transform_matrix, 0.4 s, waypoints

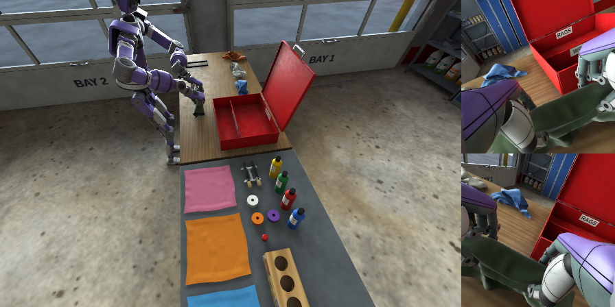R 385 -375 936, 0 22 -98, 100 -1 0, 11, tips 17 29 122, 17 65 124, 6 45 62, -10 43 55. L 385 -266 935, 0 -23 -97, -100 0 0, 13, tips 16 -27 123, 16 -65 124, 6 -45 62, -10 -43 55. Base. Camera 408 -1524 1734, 10 64 -76, 98 -18 -2
right matrix: 0.006 1.000 0.000 0.385 0.976 -0.006 0.218 -0.375 0.218 -0.002 -0.976 0.936; gripper: 0.011; thumb: 0.017 0.029 0.122; index: 0.017 0.065 0.124; middle: 0.006 0.045 0.062; ring: -0.010 0.043 0.055
left matrix: -0.003 -1.000 0.000 0.385 -0.974 0.003 -0.227 -0.266 0.227 -0.001 -0.974 0.935; gripper: 0.013; thumb: 0.016 -0.027 0.123; index: 0.016 -0.065 0.124; middle: 0.006 -0.045 0.062; ring: -0.010 -0.043 0.055
base: 0.000 0.000 0.000

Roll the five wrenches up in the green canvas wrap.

right matrix: 0.006 1.000 -0.001 0.368 0.976 -0.006 0.218 -0.375 0.218 -0.002 -0.976 0.927; gripper: 0.000; thumb: 0.018 0.039 0.119; index: 0.018 0.055 0.121; middle: 0.006 0.045 0.063
left matrix: -0.002 -1.000 -0.001 0.368 -0.974 0.003 -0.226 -0.266 0.226 0.000 -0.974 0.927; gripper: 0.000; thumb: 0.017 -0.040 0.119; index: 0.018 -0.054 0.121; ring: -0.010 -0.042 0.056
